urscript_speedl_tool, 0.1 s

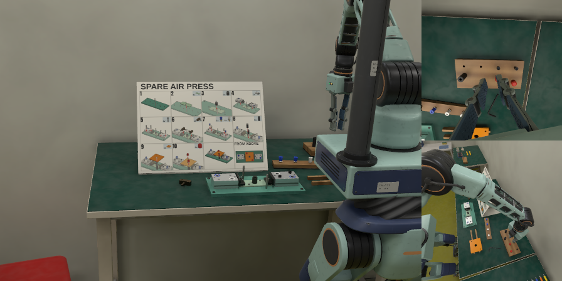R 472 545 1795, 0 100 -1, 90 0 44, 24. Base. Camera 649, 1 33 95, 100 -3 0

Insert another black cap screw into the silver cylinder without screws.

speedl(in_tool([0.023, 0.056, 0.059, -0.02, 0.00, -0.29]), a=5)
rq_move(211)
set_base([0.000, 0.000, 0.00])
